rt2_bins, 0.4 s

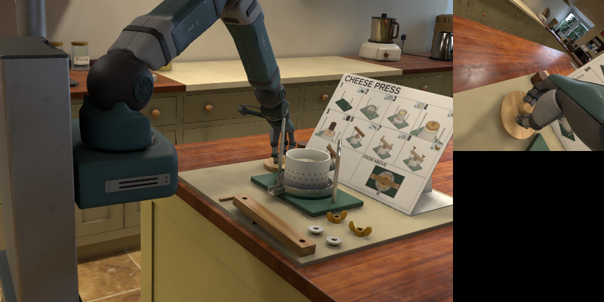R 619 331 45, 0 0 -100, 87 49 0, 31, tips 15 24 124, 21 70 125, 4 70 125. Base. Camera -203 -934 530, 43 85 -30, 90 -44 4

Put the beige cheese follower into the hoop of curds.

0 128 128 128 128 128 128 204 128 132 128 128 124 128 128 124 128 128 128 128
